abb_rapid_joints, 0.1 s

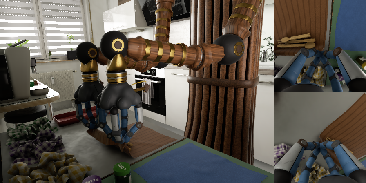R joints -28 14 31 91 -7 -102 -84, 638 -207 816, 0 0 -100, 17 98 0, 3, tips 0 -13 175, 10 -1 173, 0 10 173, -12 1 174. L joints -20 24 -6 76 2 -100 -29, 671 -9 832, 0 0 -100, -58 81 0, 6, tips 0 13 175, 11 2 174, -2 -12 174, -9 1 173. Torso joints 500. Base. Camera 1019 409 1100, -70 -68 -22, -69 72 -5
T_ROB_R: MoveAbsJ [-28.2,13.8,30.9,91.0,-6.9,-102.2,-83.5], vmax, fine, tool0;
T_ROB_R: g_MoveTo 2.9;
T_ROB_R: Set_thumb [0.0,-12.9,174.7];
T_ROB_R: Set_index [9.5,-0.9,173.0];
T_ROB_R: Set_middle [-0.3,9.7,172.8];
T_ROB_R: Set_ring [-11.8,0.8,174.4];
T_ROB_L: MoveAbsJ [-19.9,24.1,-5.9,76.5,1.7,-100.1,-28.9], vmax, fine, tool0;
T_ROB_L: g_MoveTo 5.5;
T_ROB_L: Set_thumb [0.0,12.8,174.6];
T_ROB_L: Set_index [11.0,2.0,174.1];
T_ROB_L: Set_middle [-2.3,-12.4,174.2];
T_ROB_L: Set_ring [-8.8,0.8,172.8];
Set_torso [499.5];
Set_base [0.0,0.0,0.0];

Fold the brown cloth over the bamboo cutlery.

T_ROB_R: MoveAbsJ [-28.6,13.0,30.8,92.3,-6.5,-102.9,-83.1], vmax, fine, tool0;
T_ROB_R: g_MoveTo 0.0;
T_ROB_R: Set_thumb [0.0,-6.2,170.9];
T_ROB_R: Set_index [-0.3,0.2,167.0];
T_ROB_R: Set_middle [-0.1,0.0,166.9];
T_ROB_R: Set_ring [1.1,-0.2,166.5];
T_ROB_L: MoveAbsJ [-19.9,23.2,-5.9,78.4,1.7,-101.3,-28.8], vmax, fine, tool0;
T_ROB_L: g_MoveTo 0.0;
T_ROB_L: Set_thumb [0.0,6.5,170.9];
T_ROB_L: Set_index [-1.2,0.4,166.8];
T_ROB_L: Set_middle [-0.1,0.1,166.6];
T_ROB_L: Set_ring [1.2,-0.3,166.7];
